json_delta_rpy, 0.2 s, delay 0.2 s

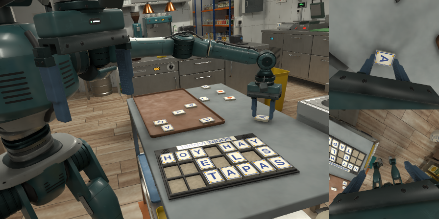R 412 -61 302, 0 0 -100, 0 -100 0, 110. L 480 611 26, 0 0 -100, -100 2 0, 51. Base. Camera 698 -271 404, -57 74 -36, 81 58 -9

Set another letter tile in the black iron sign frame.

{"left": {"position": {"x": 4.1, "y": -23.9, "z": 10.1}, "rotation": {"roll": 0.0, "pitch": 0.0, "yaw": -3.6}, "grip": 0.37}}
